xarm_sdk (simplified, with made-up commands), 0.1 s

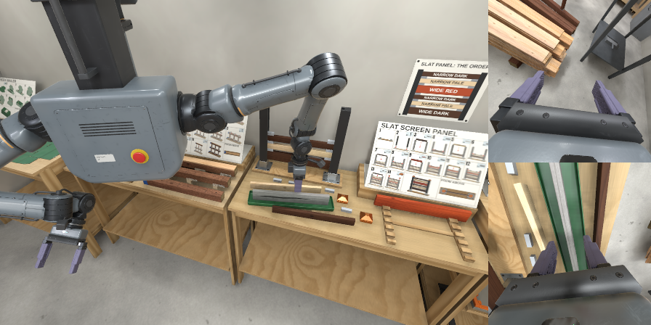R 160 -576 111, 0 -3 -100, -98 18 0, 52. L -190 273 131, -78 22 -59, 11 97 22, 94. Base. Camera -662 -333 840, 81 -1 -58, -4 -100 -4
right.set_servo_cartesian([160.2, -575.8, 110.8, -179.9, -1.5, -100.6])
right.set_gripper_position(472)
left.set_servo_cartesian([-190.1, 273.2, 131.3, 159.4, -51.3, -170.4])
left.set_gripper_position(850)
base.move(0.0, 0.0, 0.0)

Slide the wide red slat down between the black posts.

right.set_servo_cartesian([147.9, -623.8, 126.8, -180.0, -4.0, -100.1])
left.set_servo_cartesian([-190.0, 273.0, 131.3, 159.4, -51.3, -170.4])
base.move(0.2, 0.1, 0.0)
